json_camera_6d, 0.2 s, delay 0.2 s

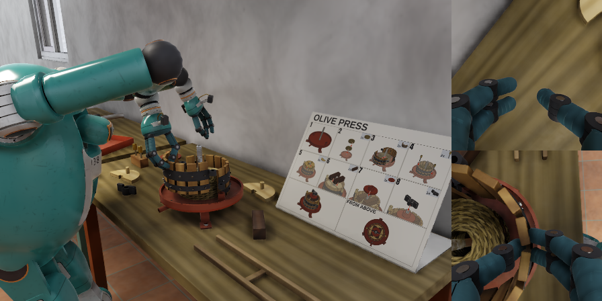R -170 38 1124, 29 96 0, -78 24 -57, 1, tips 0 -10 145, 12 8 146, -12 9 146. L -69 -67 1449, 42 83 38, -22 50 -84, 21, tips 0 19 145, 12 -18 146, -12 -19 146. Base. Camera 1338, -3 -95 -30
{"right": {"position": [-0.170, 0.038, 1.124], "rotation": [0.547, -0.169, -0.820, -0.784, 0.241, -0.572], "gripper": 0.001, "thumb": [0.000, -0.010, 0.145], "index": [0.012, 0.008, 0.146], "middle": [-0.012, 0.009, 0.146]}, "left": {"position": [-0.069, -0.067, 1.449], "rotation": [0.881, -0.269, -0.390, -0.220, 0.496, -0.840], "gripper": 0.021, "thumb": [0.000, 0.019, 0.145], "index": [0.012, -0.018, 0.146], "middle": [-0.012, -0.019, 0.146]}, "base": [0.000, 0.000, 0.000]}

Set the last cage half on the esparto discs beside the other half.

{"right": {"position": [-0.168, 0.069, 1.135], "rotation": [0.547, -0.169, -0.820, -0.784, 0.241, -0.572], "gripper": 0.000, "thumb": [0.000, 0.019, 0.126], "index": [0.012, -0.017, 0.132], "middle": [-0.012, -0.015, 0.133]}, "left": {"position": [-0.069, -0.068, 1.448], "rotation": [0.880, -0.269, -0.390, -0.220, 0.496, -0.840], "gripper": 0.021, "thumb": [0.000, 0.019, 0.145], "index": [0.012, -0.019, 0.146], "middle": [-0.012, -0.019, 0.146]}, "base": [0.000, 0.000, 0.000]}
